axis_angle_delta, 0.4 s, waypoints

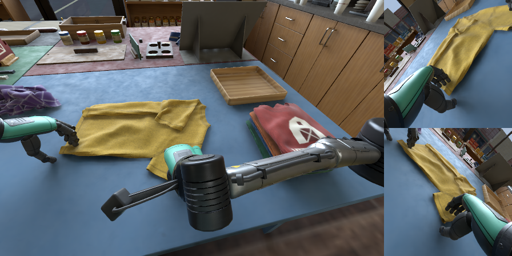R 395 -2 17, 7 1 -100, 98 18 7, 44, tips 14 18 125, 21 76 125, 4 76 125, -13 77 121, -28 78 109. L 503 302 16, 5 -4 -100, -84 55 -6, 45, tips 15 -17 124, 21 -77 125, 4 -77 125, -13 -77 122, -28 -79 109. Base. Head -6 30. Camera 204 -10 378, 70 -9 -71, -10 -99 3

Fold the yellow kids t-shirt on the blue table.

right position: 0.4 0.1 -0.3; rotation: -0.31 -0.95 -0.06 0.3; gripper: 2.1; thumb: 0.1 1.5 -0.3; index: 0.0 -0.9 -0.1; middle: 0.0 -0.5 -0.1; ring: 0.0 -0.7 0.0; little: 0.0 -0.7 0.0
left position: 0.4 -0.2 -0.3; rotation: -0.77 -0.61 0.16 0.1; gripper: 2.6; thumb: 0.1 -1.4 -0.2; index: 0.0 0.7 -0.1; middle: 0.0 0.4 -0.1; ring: 0.0 0.5 0.0; little: 0.0 0.6 0.0
base: 0.0 0.0 0.0
